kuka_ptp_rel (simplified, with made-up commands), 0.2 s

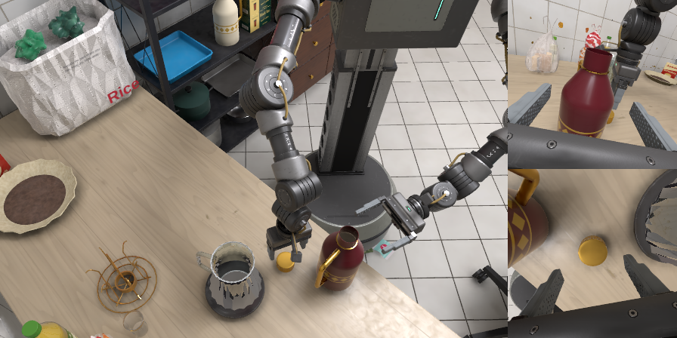R joints 80 24 -121 55 -55 11 -74, 615 -331 98, 0 0 -100, 35 -94 0, 84. L joints 57 10 -109 63 28 10 -110, 612 -113 198, 42 -90 -9, -91 -42 0, 110. Torso joints 829. Camera 1117 -414 1151, -60 -1 -80, 1 100 -1

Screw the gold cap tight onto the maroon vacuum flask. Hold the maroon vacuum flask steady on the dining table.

R: PTP_REL {A1 -0.15, A2 -0.13, A3 0.07, A4 -0.44, A5 -0.04, A6 0.17, A7 0.24}
